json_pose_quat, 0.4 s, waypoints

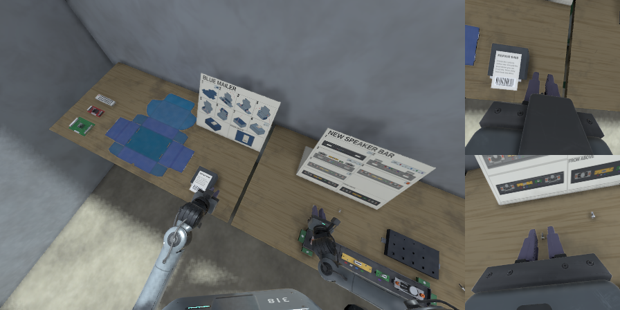R 246 -441 53, 70 -36 -61, -46 -89 0, 23. L 352 70 173, 49 -31 -82, -53 -84 0, 16. Base. Head -4 68. Camera 217 -4 946, 38 -3 -93, -7 -100 0
{"right": {"position": [0.246, -0.441, 0.053], "rotation": [0.104, 0.872, -0.210, 0.429], "gripper": 0.023}, "left": {"position": [0.352, 0.070, 0.173], "rotation": [0.083, 0.916, -0.266, 0.289], "gripper": 0.016}, "base": [0.000, 0.000, 0.000], "head": [-0.070, 1.185]}

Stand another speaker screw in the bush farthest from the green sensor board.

{"right": {"position": [0.246, -0.441, 0.046], "rotation": [0.103, 0.874, -0.208, 0.427]}}
